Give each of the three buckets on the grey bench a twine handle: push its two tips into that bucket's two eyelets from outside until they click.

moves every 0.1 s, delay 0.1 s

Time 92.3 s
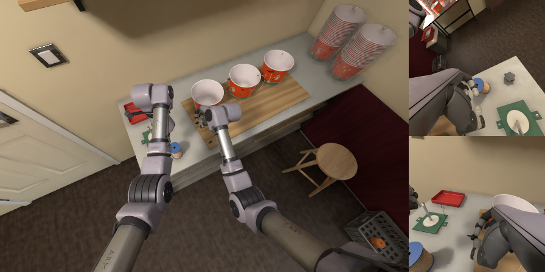C565 R496678350459589478470509595000t515536608i522555610m505546562r488543556l472541551e536642258 L455670336477593530439462570009t515471608i522437609m505457574r489460566l473462559e468617264

B507474500
B510462500
B514452500
B516444500
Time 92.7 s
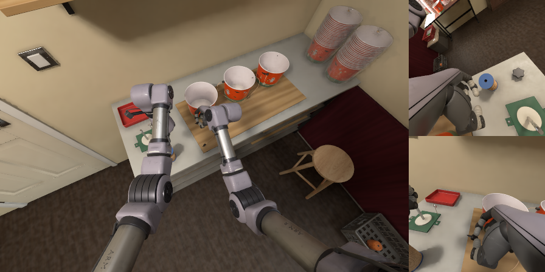C565 R493677352460589478469509595000t515536608i522555610m505546562r488543556l472541551e532640259 L452668337477593530439462569009t515471608i522437609m505457574r489460566l473462559e464616265

B517439500
B518436500
B518434501
L500500500 B519434501
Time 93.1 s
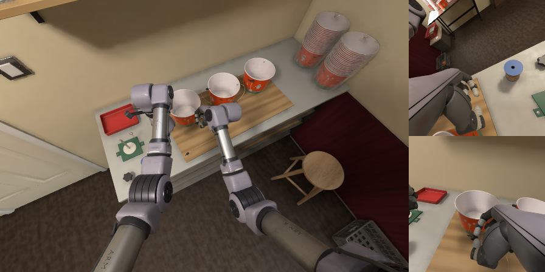C565 R490675348460589478469509595000t515536608i522555610m505546562r488543556l472541551e528638255 L449667334477593530439462570009t515471608i522437609m505457574r489460566l473462559e460614261

B518437500
B516442500
B513450500
B511458500
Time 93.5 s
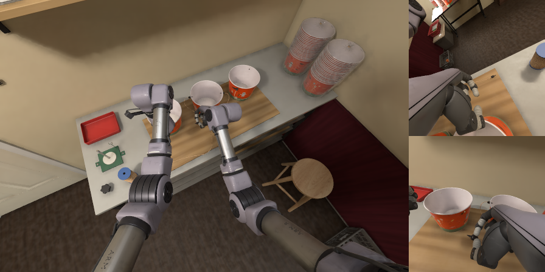C566 R497678349460589478470509595000t515536608i522555610m505546562r488543556l472541551e535641255 L456670334477593530439462570009t515471608i522437609m505457574r489460566l473462559e467618261

B509469500
B506481500
hold
hold
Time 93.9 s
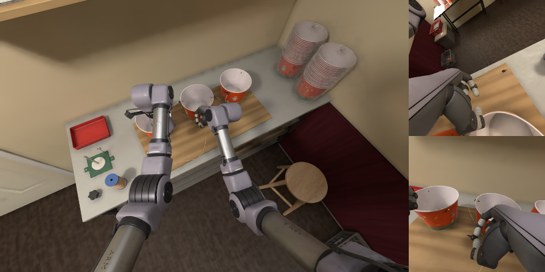C565 R493675350460589478470509595000t515536608i522555610m505546562r488543556l472541551e533638257 L452667335477593530439462570009t515471608i522437609m505457574r489460566l473462559e465614263

B500500500
hold
hold
hold
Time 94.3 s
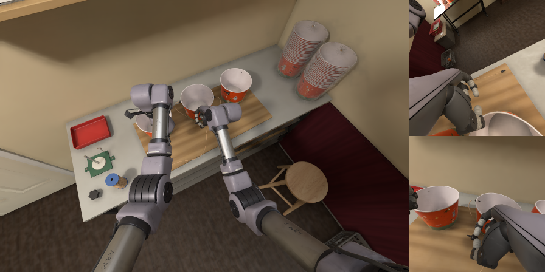C565 R493675349460589478470509595000t515536608i522555610m505546562r488543556l472541551e533638257 L452667335477593530439462570009t515471608i522437609m505457574r489460566l473462559e465614263

hold
Rt503510496i499487490m500499501l500499500
L500501500
R500500499500500501500 L499506496499500500500
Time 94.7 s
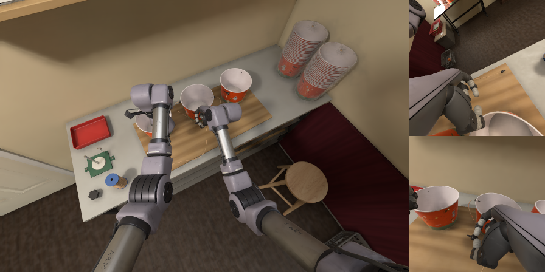C565 R493675349459589478470509595000t515535609i522554610m505545562r488543556l472540551e533638257 L452667335477593530439462570009t515471608i522437609m505457574r489460566l473462559e465614263

R500500497499500502500 L499514490497500499500
R501500494498500503500 L498527480493500498500
R501499491498500503500 L496538471490500497500
R501498490498500504500 L494545464489499496500
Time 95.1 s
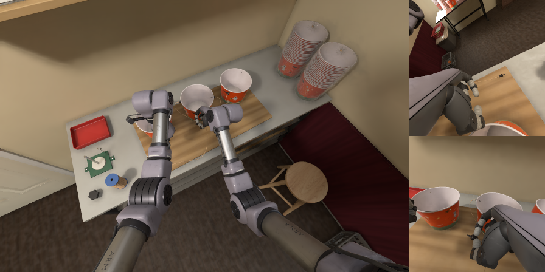C565 R493675348457587477469510595000t515535609i522554610m505545563r488543556l472540551e534639257 L451675329479595524439468572009t515471608i522437609m505457574r489460566l473462559e464617261

R501497491497500505500 L494546461490499496500
R502496492496499505500 L495546461490499497500
R503495492497499505500 L496543463491499497500
R502496493498499504500 L497532472493499497500
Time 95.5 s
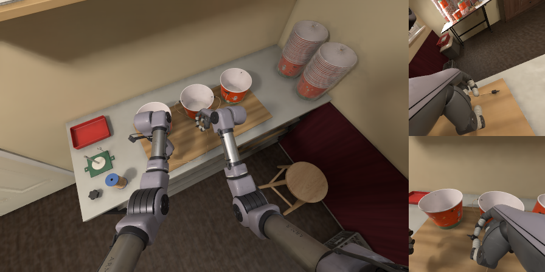C565 R493673344451583473468512594000t515535609i522554610m505545563r488543556l472540551e536641254 L449694312483598509436482575009t515471608i522437609m505457574r489460566l473462559e461625255

R501498496498500503500 L497520481
R500499499 L498510491498500499500
hold
R500500500
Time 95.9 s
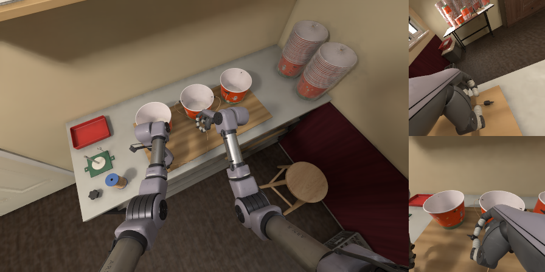C565 R493672342449581472468513594000t515535609i522554610m505545563r488543556l472540551e538642254 L448702305486599504436488575009t515471608i522437609m505457574r489460566l473462559e460628252

hold
hold
L500502498500503500500
L499505497500505500500
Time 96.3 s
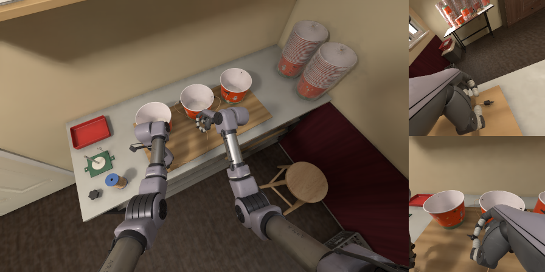C565 R493672342449581471468513594000t515535609i522554610m505545563r488543556l472540551e538642253 L448702305486599504436488576009t515471608i522437609m505457574r489460566l473462559e460628252

L498510495500508500500
L498514496500510501500t500499500i500502500
L499516496500508500500t500495500i499505500
L500515498
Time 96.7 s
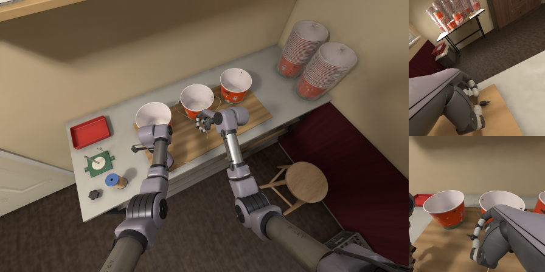C565 R493672342449581471468513594000t515535609i522554610m505545563r488543556l472540551e538642253 L447707304486599505445488583008t515470608i522438609m505457574r489460566l473462559e460628252

L499511500i499505500
L499507501t500498500i499505500
Lt500498500i499505500
Lt500497500i499505500
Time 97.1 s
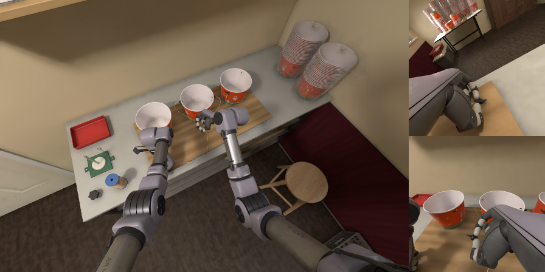C565 R493672342449581472468512594000t515535609i522554610m505545563r488543556l472540551e538642253 L447711303487599506446488583000t515466608i522444610m505457574r489460566l473462559e459626255

Lt501497498i500504498m500500499
L500501500t502487492i499512491m500500497r500500498l500500498
Lt504479487i499519484r500500497
Lt504477486i498520483m500500497l500500497
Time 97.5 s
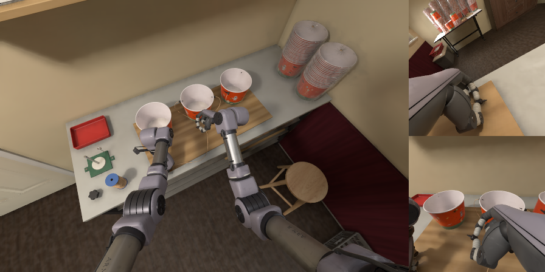C565 R493672342449581471468513594000t515535609i522554610m505545563r488543556l472540551e538642253 L447711303487599506446488583000t515465608i521446609m505457572r489460565l473462558e459626255

Lt504476486i498522483m500500497r500500497
L500499500m500500497r500500497l500500498
L500495500t505476485i498522482m500500497l500500498
L500491500m500500497r500499497l500500498
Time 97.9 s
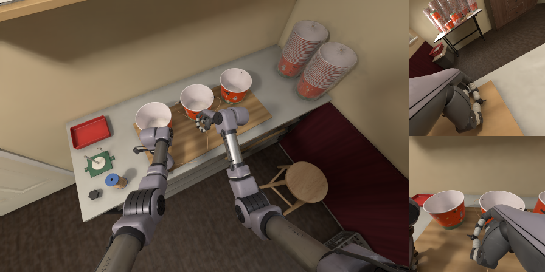C565 R493672342449581472468512594000t515535609i522554610m505545563r488543556l472540551e538642253 L447711303487599506446488583000t514464608i521446610m505457569r489460561l473462555e459626255

L500485500501499501500
R501501500499500499500 L499481500501497501500m500500497r500499497l500499498
R503504500497501497500 L495483501503490503500
R504506501495502495500 L489488503506483505500
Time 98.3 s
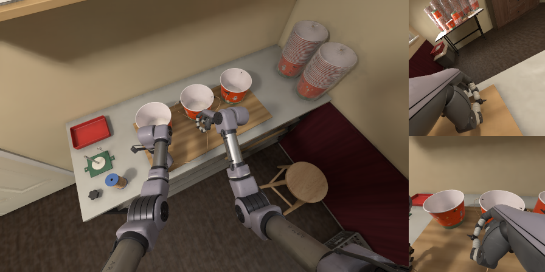C565 R494673342449581471468514594000t515535609i522554610m505545563r488543556l472540551e538642254 L447704303485599507444486581000t514464608i521446610m505457565r488459557l473462553e461629251

R505508502493502493500 L485490502508475507500m500499498r500499499l500499498
R506510501491503492500 L485489502509470507500
R507510502490504491500 L486488504510467506500
R508510500490504490500 L488488506509467505500
